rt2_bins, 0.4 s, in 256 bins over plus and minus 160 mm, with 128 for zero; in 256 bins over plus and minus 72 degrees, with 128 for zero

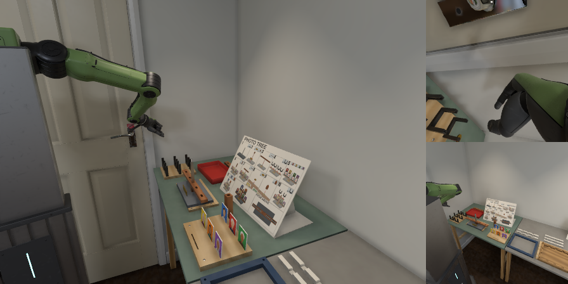R 328 -634 234, -25 -67 -70, 92 -39 4, 13, tips 15 27 124, 15 66 125, 7 43 74, -10 40 66. Base. Camera -942 -160 558, 80 -53 -28, -56 -83 -3

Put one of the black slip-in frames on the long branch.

0 128 128 94 128 128 128 221 128 128 128 128 128 128 128 128 128 128 128 128 128 128 128
